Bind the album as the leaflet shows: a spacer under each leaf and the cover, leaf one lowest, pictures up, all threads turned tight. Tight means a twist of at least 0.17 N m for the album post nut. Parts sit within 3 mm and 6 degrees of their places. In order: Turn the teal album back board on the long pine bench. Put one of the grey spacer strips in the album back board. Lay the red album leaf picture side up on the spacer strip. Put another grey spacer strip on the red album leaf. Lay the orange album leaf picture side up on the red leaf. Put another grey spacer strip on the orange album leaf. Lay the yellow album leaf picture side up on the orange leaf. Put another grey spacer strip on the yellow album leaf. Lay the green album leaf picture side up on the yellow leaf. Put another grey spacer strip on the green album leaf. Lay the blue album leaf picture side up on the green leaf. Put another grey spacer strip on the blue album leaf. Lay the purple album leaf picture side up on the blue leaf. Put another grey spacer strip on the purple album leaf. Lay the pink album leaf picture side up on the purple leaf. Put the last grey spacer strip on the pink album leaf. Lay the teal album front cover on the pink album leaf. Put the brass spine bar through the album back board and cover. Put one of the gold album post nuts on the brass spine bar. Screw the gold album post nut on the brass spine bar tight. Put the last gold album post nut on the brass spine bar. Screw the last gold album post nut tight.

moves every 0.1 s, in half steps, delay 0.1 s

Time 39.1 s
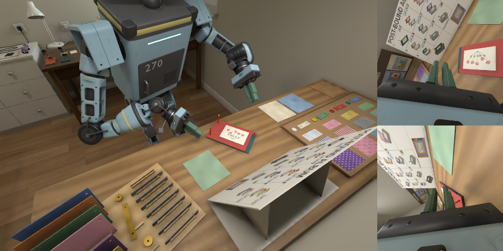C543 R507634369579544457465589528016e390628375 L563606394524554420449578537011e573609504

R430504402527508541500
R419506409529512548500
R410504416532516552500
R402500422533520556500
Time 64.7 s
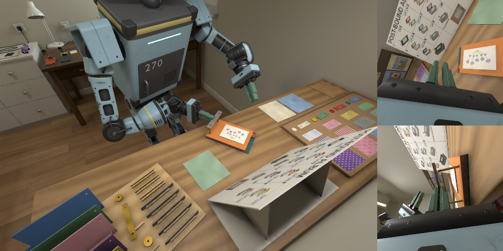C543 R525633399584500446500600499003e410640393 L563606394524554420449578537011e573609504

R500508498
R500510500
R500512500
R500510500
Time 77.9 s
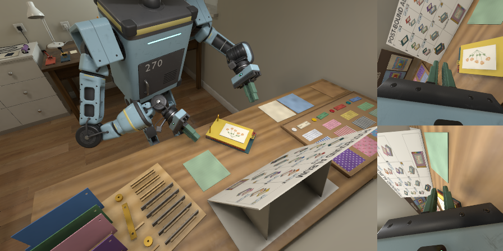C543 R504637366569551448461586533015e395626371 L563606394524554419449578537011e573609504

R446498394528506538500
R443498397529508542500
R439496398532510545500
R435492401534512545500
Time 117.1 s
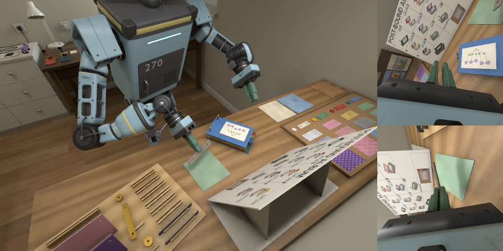C543 R510631359565553445459585533003e404627370 L563606394524554420449578537011e573609504

R542486609476490463500
R540490609476490465500
R539496605477490467500
R537504604478490471500
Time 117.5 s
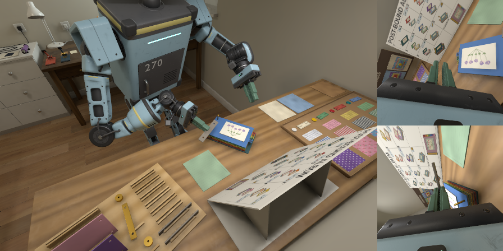C543 R519628383579522444483597514003e408637386 L563606394524554420449578537011e573609504

R529514581481492476500e514522548
R517524549485494481500e506510523
R508524523491496488500
R501514506
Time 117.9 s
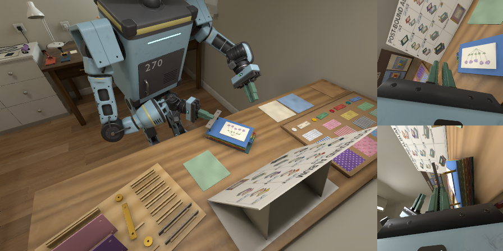C543 R525632399584501446499600501003e409640394 L563606394524554420449578537011e573609504

R500506500
R500502498
hold
hold
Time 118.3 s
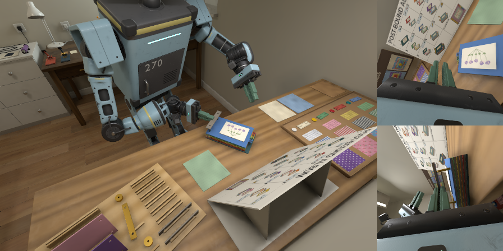C543 R525633399585500447500600500003e409640394 L563606394524554420449578537011e573609504

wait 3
R502500500
R502502500
R502506500
R500510500
R500510500
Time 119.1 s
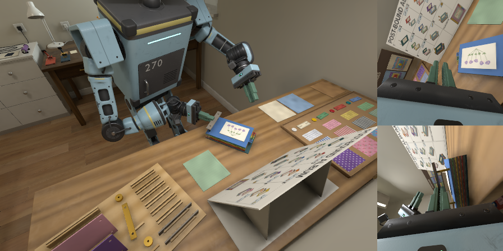C543 R525634399585500447500600500003e409640394 L563606394524554420449578537011e573609504

R500510500
R500510500
R500510500
R500508500500500500500
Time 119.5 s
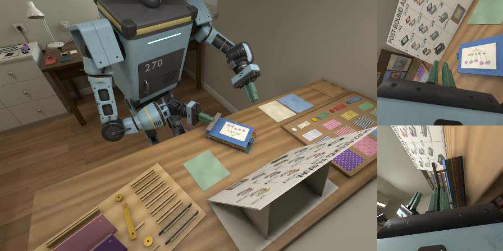C543 R525636399585500447500600500003e409640394 L563606394524554419449578537011e573609504

R500500500
R500498500
hold
hold
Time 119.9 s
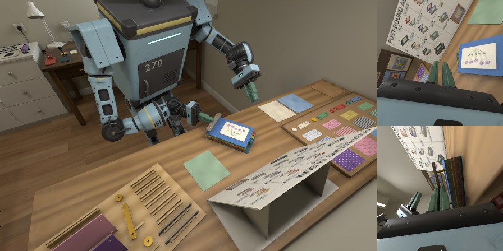C543 R525636399585500447500600500003e409641394 L563606394524554420449578537011e573609504

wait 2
R500502500
R500504500
R500508500
R500512500500500500510
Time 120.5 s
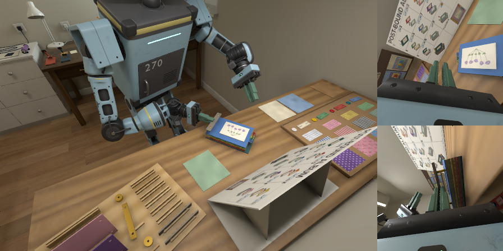C543 R525636399585499447501600500003e409641394 L563606394524554419449578537011e573609504

R500512500500500502507
R496504501
R473502515
R446498522501502498500
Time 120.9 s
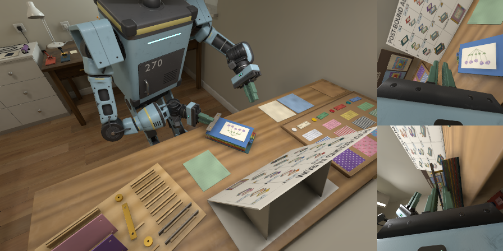C543 R523637400585500447500600500010e407641395 L563606394524554420449578537011e573609504

R431480497507512486500
R429458458509526471500e458496505
R434452426511532464500e466492494
R438452404515532463506e470490487
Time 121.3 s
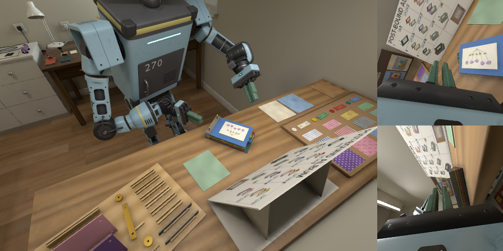C543 R508630393574489434518598505010e397640396 L563606394524554419449578537011e573609504

R442454395515532463500e477490483
R444458395515532463500e483492484
R444464393517532461500e490494486
R445468392519534460500e497496488
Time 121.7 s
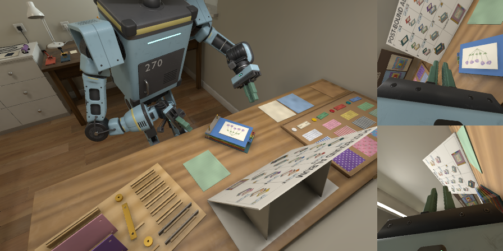C543 R495621369552480417547588509016e393638392 L563606394524554420449578537011e573609504

R445474390518536458500e506498492
R446480388518536456500e515500494
R448486387518538456500e528504495
R450492387517542454500e540506494
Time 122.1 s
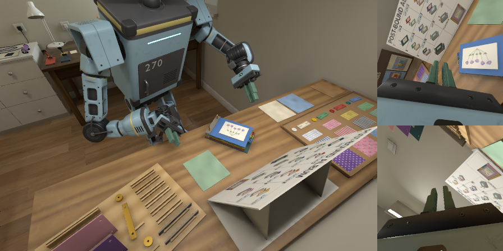C543 R483617345520480404575566502016e395638390 L563606394524554420449578537011e573609504

R452498386517544452500e554506494
R457502387517546452500e568504493
R459506387517548452500e581498487
R461510388517552454500e594490480
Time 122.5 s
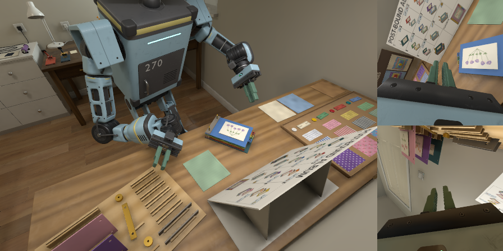C543 R472617319480492402591536478016e409638388 L563606394524554420449578537011e573609504

R464512392517554454500e602480472
R467514395517554454500
R468516399518554456500
R468518407518550458500
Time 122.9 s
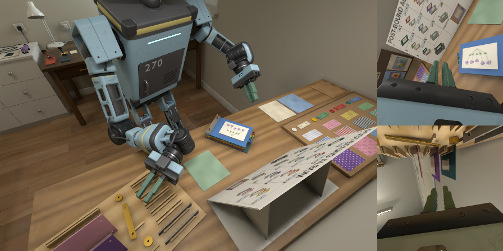C543 R464620296443516419582510444016e432631380 L563606394524554420449578537011e573609504

R468522426515542463500
R472522445513530470500
R484514469508516483500
hold
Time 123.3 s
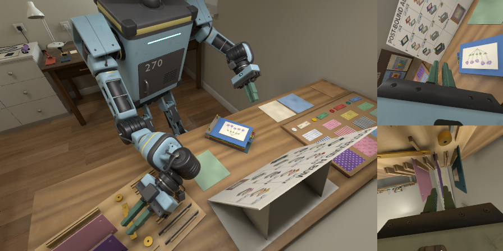C543 R457624284431536437567500426016e443620372 L563606394524554420449578537011e573609504

hold
hold
hold
R500500500
R495502495
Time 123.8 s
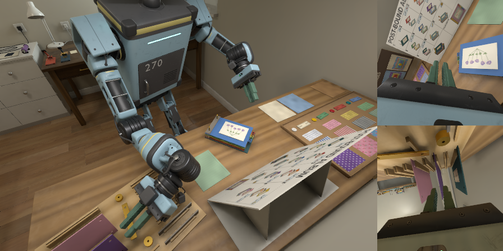C543 R458624284431536437567500426016e443620372 L563606394524554420449578537011e573609504

R484508486
R478514479
R478514477
R483510482
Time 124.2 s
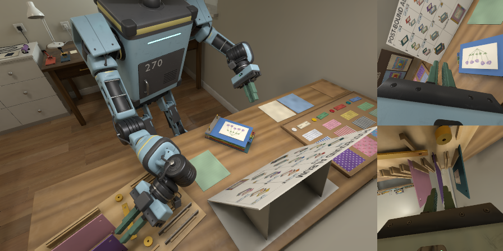C543 R454627280431536437567500426016e441620370 L563606394524554420449578537011e573609504

R489506490
R495502497500500500484
hold
R500500500
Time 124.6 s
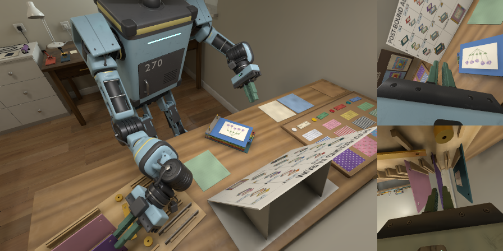C543 R452627278431536437567500426002e440620370 L563606394524554420449578537011e573609504

hold
R500486502
R503460503
R517446525502492508500
